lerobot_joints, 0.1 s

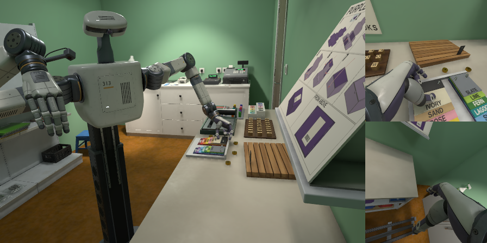R joints 74 73 -38 124 -101 98 -136, 456 -326 383, 0 0 -100, 100 0 0, 96, tips 15 -12 123, 21 106 124, 4 106 125, -13 107 122, -28 104 102. L joints 61 114 -125 102 52 31 76, 263 551 48, 40 -54 -74, -82 -57 -3, 33, tips 17 -13 124, 15 -78 125, 6 -43 74, -10 -40 64, -22 -40 57. Torso joints 773. Base. Camera 1125 -457 559, -74 60 -29, 64 76 -5
{"right_j1.pos": 74.1, "right_j2.pos": 72.5, "right_j3.pos": -37.5, "right_j4.pos": 123.8, "right_j5.pos": -101.1, "right_j6.pos": 98.4, "right_j7.pos": -136.3, "right_grip.pos": 100, "right_thumb_x.pos": 15.0, "right_thumb_y.pos": -12.0, "right_thumb_z.pos": 123.1, "right_index_x.pos": 21.1, "right_index_y.pos": 105.6, "right_index_z.pos": 124.2, "right_middle_x.pos": 4.0, "right_middle_y.pos": 106.3, "right_middle_z.pos": 125.3, "right_ring_x.pos": -12.5, "right_ring_y.pos": 106.7, "right_ring_z.pos": 121.6, "right_little_x.pos": -28.1, "right_little_y.pos": 104.4, "right_little_z.pos": 102.2, "left_j1.pos": 61.3, "left_j2.pos": 114.1, "left_j3.pos": -124.9, "left_j4.pos": 102.0, "left_j5.pos": 52.4, "left_j6.pos": 30.6, "left_j7.pos": 76.0, "left_grip.pos": 34, "left_thumb_x.pos": 16.5, "left_thumb_y.pos": -13.2, "left_thumb_z.pos": 124.0, "left_index_x.pos": 14.8, "left_index_y.pos": -78.3, "left_index_z.pos": 125.4, "left_middle_x.pos": 5.8, "left_middle_y.pos": -43.5, "left_middle_z.pos": 73.7, "left_ring_x.pos": -9.9, "left_ring_y.pos": -40.2, "left_ring_z.pos": 63.9, "left_little_x.pos": -21.9, "left_little_y.pos": -39.7, "left_little_z.pos": 57.1, "t1.pos": 772.8, "forward.pos": 0.0, "left.pos": 0.0, "turn_left.pos": 0.0}

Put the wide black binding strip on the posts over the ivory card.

{"right_j1.pos": 74.1, "right_j2.pos": 72.5, "right_j3.pos": -37.5, "right_j4.pos": 123.8, "right_j5.pos": -101.1, "right_j6.pos": 98.5, "right_j7.pos": -136.3, "right_grip.pos": 100, "right_thumb_x.pos": 14.9, "right_thumb_y.pos": -12.0, "right_thumb_z.pos": 123.1, "right_index_x.pos": 21.1, "right_index_y.pos": 105.6, "right_index_z.pos": 124.3, "right_middle_x.pos": 3.9, "right_middle_y.pos": 106.3, "right_middle_z.pos": 125.3, "right_ring_x.pos": -12.6, "right_ring_y.pos": 106.7, "right_ring_z.pos": 121.6, "right_little_x.pos": -28.1, "right_little_y.pos": 104.3, "right_little_z.pos": 102.2, "left_j1.pos": 61.1, "left_j2.pos": 114.4, "left_j3.pos": -124.7, "left_j4.pos": 102.3, "left_j5.pos": 52.3, "left_j6.pos": 30.5, "left_j7.pos": 75.9, "left_grip.pos": 37, "left_thumb_x.pos": 11.5, "left_thumb_y.pos": -10.3, "left_thumb_z.pos": 124.0, "left_index_x.pos": 14.8, "left_index_y.pos": -78.4, "left_index_z.pos": 125.4, "left_middle_x.pos": 5.7, "left_middle_y.pos": -43.6, "left_middle_z.pos": 74.0, "left_ring_x.pos": -9.9, "left_ring_y.pos": -40.2, "left_ring_z.pos": 65.9, "left_little_x.pos": -20.9, "left_little_y.pos": -39.7, "left_little_z.pos": 59.1, "t1.pos": 772.7, "forward.pos": 0.0, "left.pos": 0.0, "turn_left.pos": 0.0}
